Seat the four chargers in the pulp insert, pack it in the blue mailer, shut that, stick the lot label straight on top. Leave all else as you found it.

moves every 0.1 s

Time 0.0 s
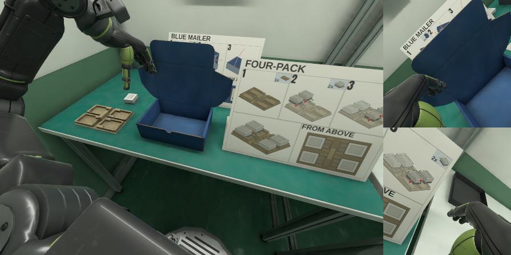C545 R637558289500600501545499589096t515488623i521606624m504606625r487607622l472604602e628553204 L460546353501600500454500411096t515512623i521394624m504394625r487393622l472396602e391543310

R500499500 L500499500
R500498500 L500498500
R500494499e500495500 L500494499e500495500
R500489499e500489499 L500489499e499489499
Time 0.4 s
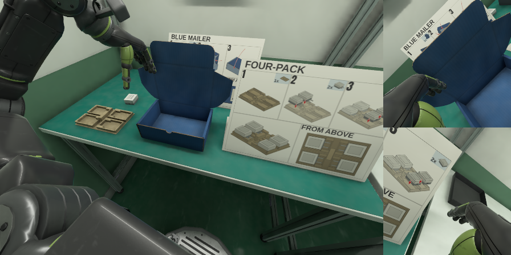C545 R637557289500600501545499589096t515488623i521606624m504606625r487607622l472604602e628554205 L460546353501600500454500411096t515512623i521394624m504394625r487393622l472396602e391544310

R500484499e500483499 L500484500e499484499
R500480500e500481501 L499479500e500481500
R500475500e500479503 L500475499e502479502
R500475500e500480503 L500476499e502480502
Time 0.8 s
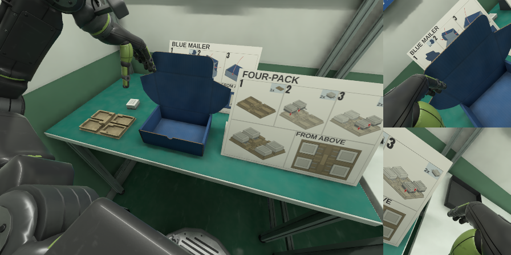C545 R637556289500600501545499589096t515488623i521606624m504606625r487607622l472604602e628553205 L460544353501600500454500411096t515512623i521394624m504394625r487393622l472396602e391544310

R499480499e500482501 L500480500e501482501
R499483499e500483500 L500483500e500483500
R500483500e500483499 L500483500e499483500
R500479500e500480500 L499479499e500480500
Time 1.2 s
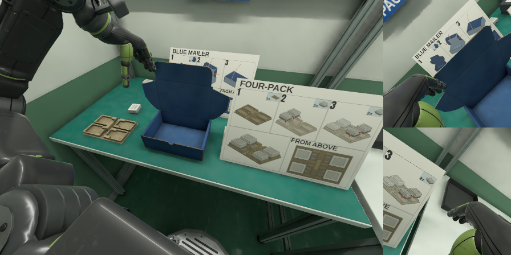C545 R637556289500600501545499589096t515488623i521606624m504606625r487607622l472604602e628554205 L460545353501600500454500411096t515512623i521394624m504394625r487393622l472396602e391544310

R499478500e500479500 L499478499e499479499
R499478499e500479500 L500478499e500479500
R500479499e500480499 L500480499e500480500
R500479499e500480500 L500479500e500480500
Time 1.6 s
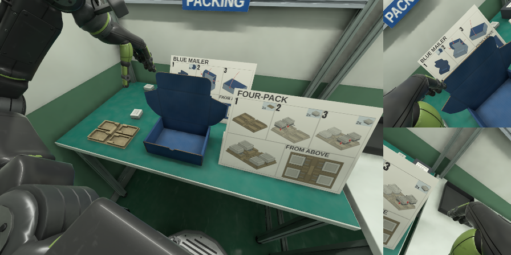C545 R637556289500600501545499589096t515488623i521606624m504606625r487607622l472604602e628553205 L460544353500600500454500411096t515512623i521394624m504394625r487393622l472396602e391544310

R500480499e500481500 L499479500e500481500
R500482499e500482500 L499481499e500482500
R499480500e500481500 L500481499e500481500
R499478500e500480500 L500479499e500480500
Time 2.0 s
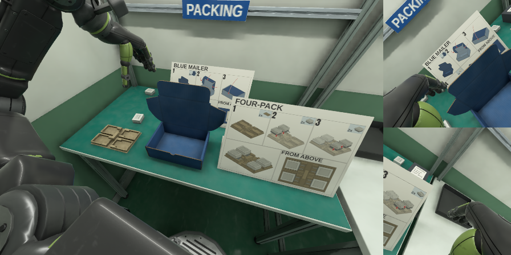C545 R637556289500600501545499589096t515488623i521606624m504606625r487607622l472604602e628553205 L460544353500600500454500411096t515512623i521394624m504394625r487393622l472396602e391544310

R500480499e500480500 L500480499e500481500
R500482499e500482499 L499482499e499482500
R500479499e500480500 L499479499e500480500
R499477499e500479500 L499478499e500479500
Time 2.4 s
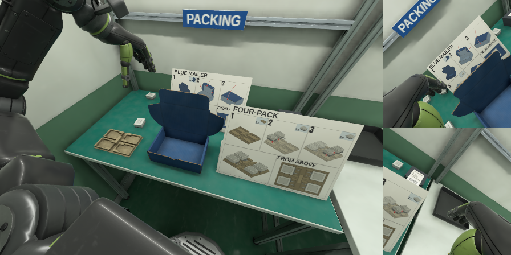C545 R637556289500600501545499589096t515488623i521606624m504606625r487607622l472604602e628554205 L460544353501600500454500411096t515512623i521394624m504394625r487393622l472396602e391544310

R499478499e500479500 L500478499e500479500
R499479499e500480500 L500479499e500479500
R499480498e500480499 L499480498e499480499
R499484498e500480496 L499484498e497481497
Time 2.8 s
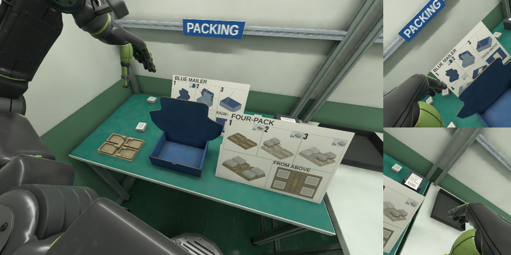C545 R637557289500600501545499589096t515488623i521606624m504606625r487607622l472604602e628554205 L460545353500600500454500411096t515512623i521394624m504394625r487393622l472396602e391544310

R500489499e500485496 L499489499e497486497
R500494499 L499494499
hold
hold
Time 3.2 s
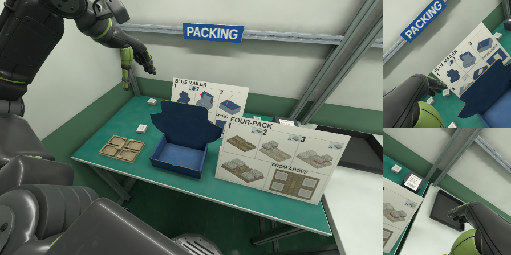C545 R637558289500600501545499589096t515488623i521606624m504606625r487607622l472604602e628553204 L460546353500600500454500411096t515512623i521394624m504394625r487393622l472396602e390543309

hold
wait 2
Lm500503500
Li498500500m500520498r500513502l500503502
Li496500500m500547483r500546492l502524507
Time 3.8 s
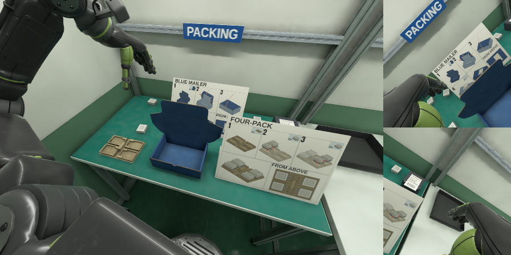C545 R637558289500600501545499589096t515488623i521606624m504606625r487607622l472604602e628553204 L460546353501600500454500411096t515512623i521394624m504400625r488396622l472396603e390543309

Li495500500m502555459r502561468l506556494
Lm502538454r503549450l507560465
Li498500500m502515468r502520455l504537454
Lr501504476l501509465
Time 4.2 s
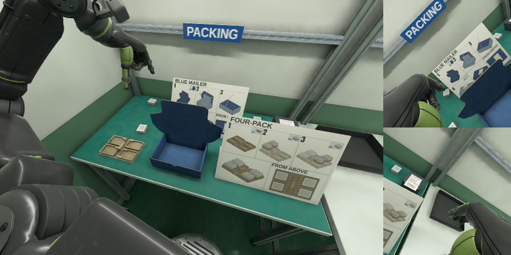C545 R637558289500600501545499589096t515488623i521606624m504606625r487607622l472604602e628553204 L460546353501600500454500411072t515512623i516396624m506456578r490460575l479462574e390543309

hold
Lt500498501i500502501m500500499r500500497l501499495
L496504503t500489501i500511501
L491511508t500488501i500512501
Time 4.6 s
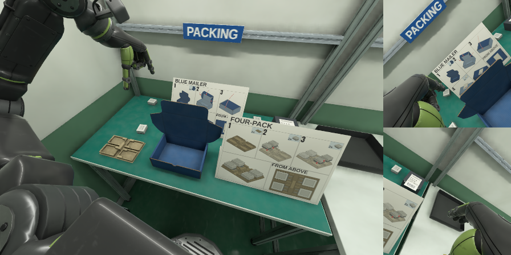C545 R637558289500600501545499589096t515488623i521606624m504606625r487607622l472604602e628553204 L460547353500600500454500411067t515510624i515399625m506457575r490460566l479461560e390544309

L487524513t500493502i500505501m500500499
L484537516t500502500i500498500
L482544518500501500500t500502500i500501500
L482546519500503500500
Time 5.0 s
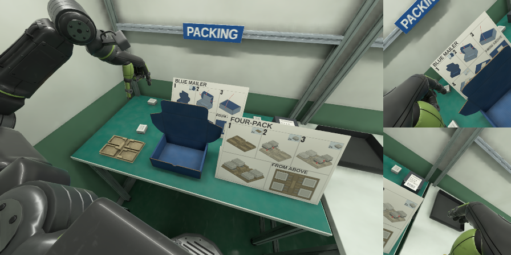C545 R637558289500600501545499589096t515488623i521606624m504606625r487607622l472604602e628553204 L454561360500600499454500411059t515504625i515404626m506456574r490460566l479461560e385549302

L483546520501503500500t500498499m500500501
L484546521501503500500t500497500
L484546522501504500500t500498500i500503500
L483545523500505500500t500487502i500514501m500500498r500499498l500500498
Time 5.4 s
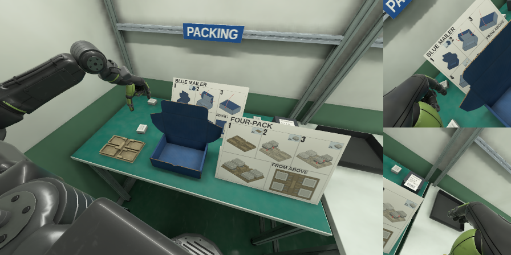C545 R637558289500600501545499589096t515488623i521606624m504606625r487607622l472604602e628553204 L447582370500600500449500414055t515501625i516407625m506457575r490460566l479461560e381551297

L483545523500505500500t500499500i500501500m500500499r500499500l501500500
L484545523501504500500t500501499i500495499r500500501l500500501
L485545523501504500500m500500501r500500501l500500501
L485545522501504500500
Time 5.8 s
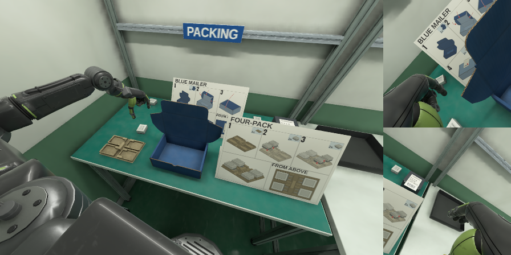C545 R637558289500600501545499589096t515488623i521606624m504606625r487607622l472604602e628553204 L440602381500600499443500418052t515499624i515407625m506457574r490460566l479461560e383552299

L486545520501504500500
L488544517500503500500
L492538512500502500500
L495529506
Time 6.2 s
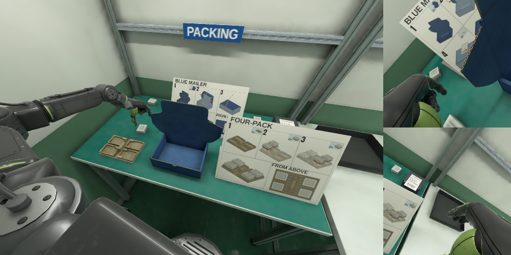C545 R637558289500600501545499589096t515488623i521606624m504606625r487607622l472604602e628553204 L435621389500600499439499420054t515500624i515406625m506456574r490460566l479461560e386555304

L498516502
hold
hold
hold
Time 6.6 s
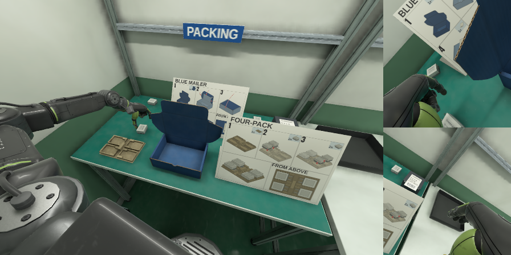C545 R637558289500600501545499589096t515488623i521606624m504606625r487607622l472604602e628553204 L435626390500600500439500420054t515500624i515406625m506456574r490460566l479461560e387556306

hold
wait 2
L500497498
hold
hold
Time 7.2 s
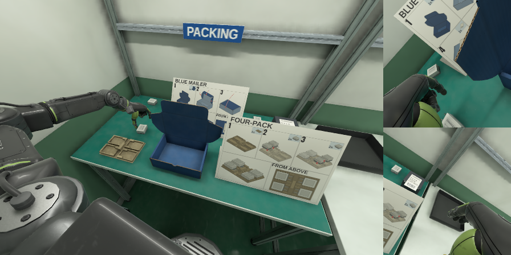C545 R637558289500600501545499589096t515488623i521606624m504606625r487607622l472604602e628553204 L435625389500600500439500420054t515500624i515406625m506456574r490460566l479461560e387556305

hold
B501501499
B509504496
B521510490
B533517484
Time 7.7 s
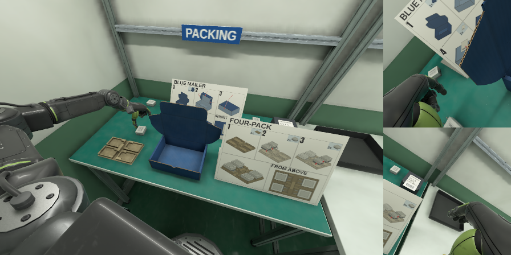C544 R637557290500600502545499589096t515488623i521606624m504606625r487607622l472604602e628553207 L435624391500600500440501420054t515500624i515406625m506456574r490460566l479461560e387556308

B542522479
B548524476
B550525476
B549524477
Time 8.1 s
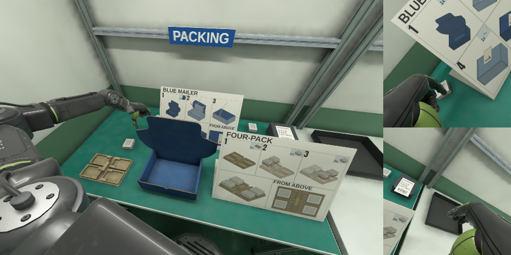C545 R637558289500600501545499589096t515488623i521606624m504606625r487607622l472604602e628553203 L435626389500600499439500420054t515500624i515406625m506456574r490460566l479461560e387556305

B542521479
B533516483
B521511489
B509504496
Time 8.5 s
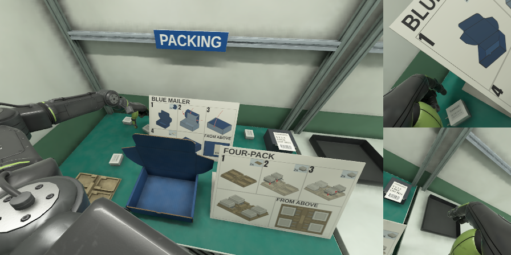C545 R637558288500600501545500589096t515488623i521606624m504606625r487607622l472604602e628553201 L435626388500600499439499420054t515500624i515406625m506456574r490460566l479461560e386556303

hold
hold
hold
hold
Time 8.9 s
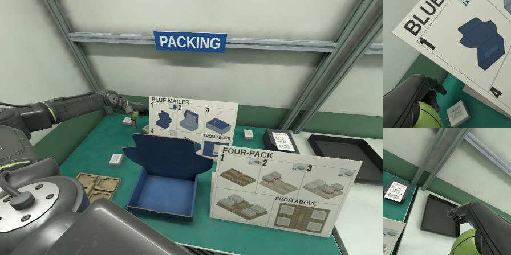C545 R637557289500600501545499589096t515488623i521606624m504606625r487607622l472604602e628553205 L435625390500600500440500420054t515500624i515406625m506456574r490460566l479461560e387556306

hold
hold
hold
hold
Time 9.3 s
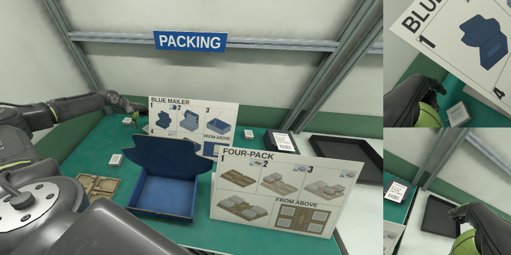C545 R637558289500600501545499589096t515488623i521606624m504606625r487607622l472604602e628553203 L435626389500600499439500420054t515500624i515406625m506456574r490460566l479461560e387556305

hold
L501504504
L502511510
L500517515
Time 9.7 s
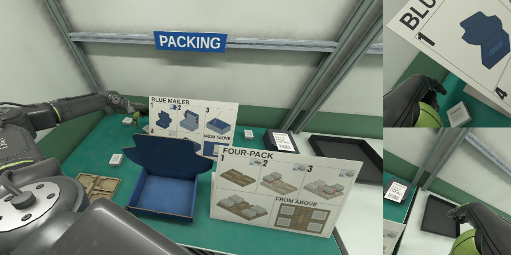C545 R637558289500600501545499589096t515488623i521606624m504606625r487607622l472604602e628553204 L435628392500600500439500420054t515500624i515406625m506456574r490460566l479461560e389557308

L498520517500501500500
L498518514
L500513508
L500506503501500501500
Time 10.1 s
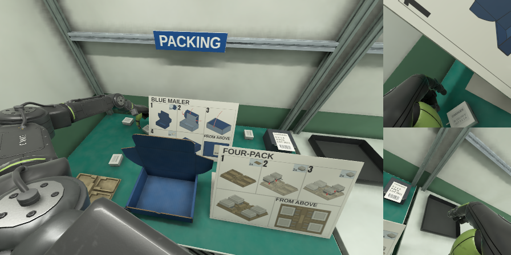C545 R637558289500600501545499589096t515488623i521606624m504606625r487607622l472604602e628553204 L435636398500600499439500421054t515500624i515406625m506456574r490460566l479461560e394561313

hold
hold
hold
L499508500t500493500i500509500
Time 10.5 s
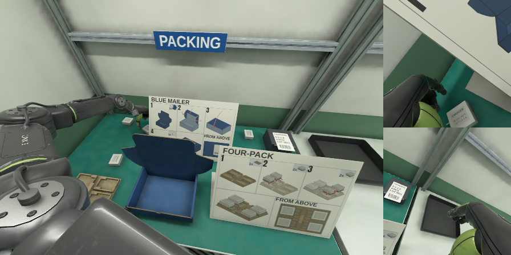C545 R637558289500600501545499589096t515488623i521606624m504606625r487607622l472604602e628553204 L435636398500600500439500421054t515500624i515406625m506456574r490460566l479461560e394561313

L499517501t500487500i500515500
L499521500t500487500i500514500
L499520500t500488500i500511500
L499515499t500491500i500505500
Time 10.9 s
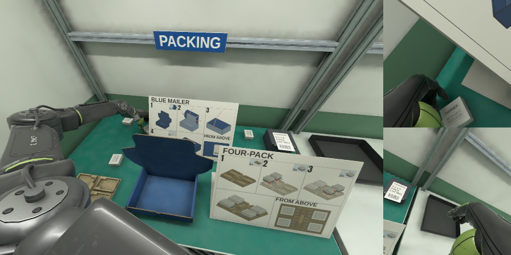C545 R637558289500600501545499589096t515488623i521606624m504606625r487607622l472604602e628553204 L435645399500600500439500421032t515486624i515422625m506456574r490460566l479461560e397565315

L499510499t500498500i500504500
L500504499t500503500i499500500
Lt501490498i501512498m500500499r500500499l500500499
Lt502477495i503523494m500500497r500500497l501500497
